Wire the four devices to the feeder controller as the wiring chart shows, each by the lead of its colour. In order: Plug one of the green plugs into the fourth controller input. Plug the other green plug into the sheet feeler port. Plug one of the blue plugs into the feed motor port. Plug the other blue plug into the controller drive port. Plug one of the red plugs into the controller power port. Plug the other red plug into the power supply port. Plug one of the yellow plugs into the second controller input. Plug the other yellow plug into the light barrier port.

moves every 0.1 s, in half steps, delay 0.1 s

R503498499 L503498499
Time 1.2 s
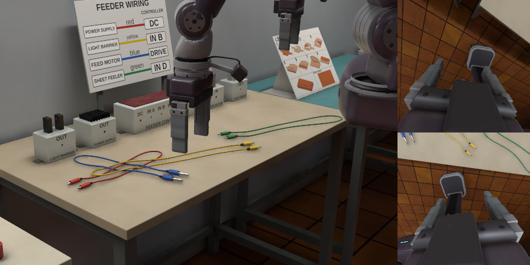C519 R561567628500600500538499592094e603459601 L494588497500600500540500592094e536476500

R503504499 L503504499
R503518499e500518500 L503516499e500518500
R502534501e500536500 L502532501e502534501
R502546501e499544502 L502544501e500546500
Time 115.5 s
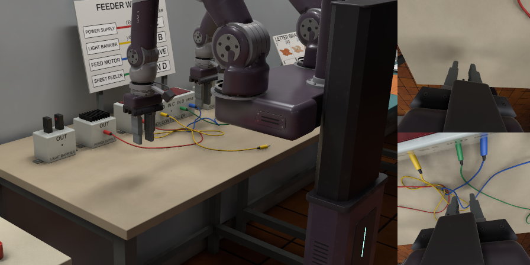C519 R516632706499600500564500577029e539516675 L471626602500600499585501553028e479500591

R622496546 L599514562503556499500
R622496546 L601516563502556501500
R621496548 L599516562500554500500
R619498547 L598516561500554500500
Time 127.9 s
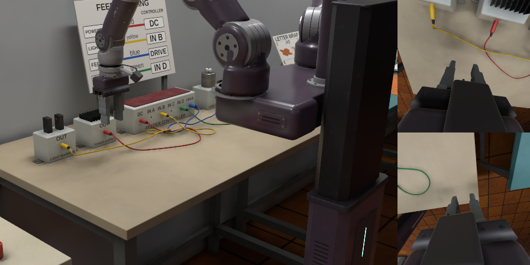C519 R632629752500600500564500577029e610534697 L445618627499600500565501576040e476506597

L558476522
L540484514
L523490508
L510494502
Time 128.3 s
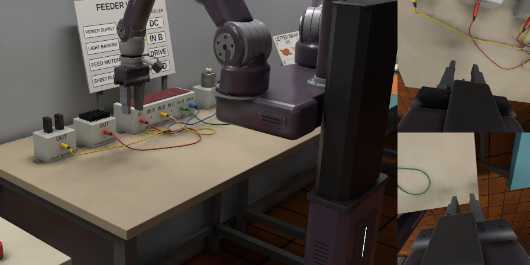C519 R632629752500600500564500577029e610534697 L454614631500600500565500576040e482502599

L504496500
hold
hold
hold
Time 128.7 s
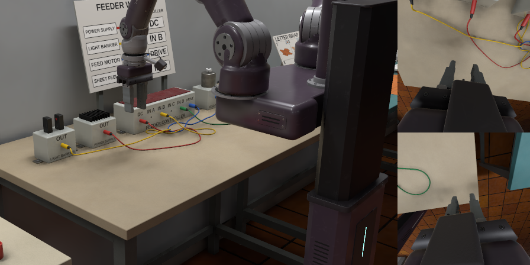C519 R632629752500600500564500577029e610534697 L455614631500600500565500576040e482502599

hold
hold
hold
hold
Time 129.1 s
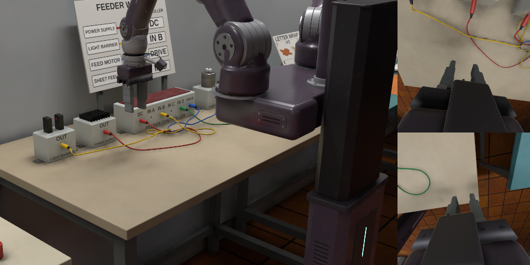C519 R632629752500600500564500577029e610534697 L455614631500600500565500576040e482502599

hold
hold
hold
hold
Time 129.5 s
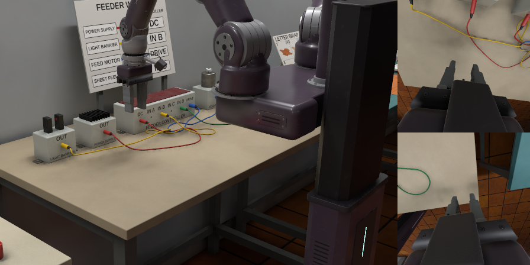C519 R632629752500600500564500577029e610534697 L455614631500600500565500576040e482502599

done
